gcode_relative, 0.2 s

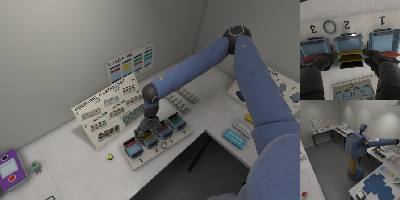R 602 -144 65, -1 1 -100, 16 99 1, 75, tips 0 -46 176, 15 45 179, -15 57 178. Base. Camera 196 169 1001, 51 -38 -77, -55 -83 5

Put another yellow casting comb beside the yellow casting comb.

G91 G1 X0.2 Y-0.4 Z0.1
M100 (thumb) 0.0 -10.9 2.0
M100 (index) 0.0 14.2 2.0
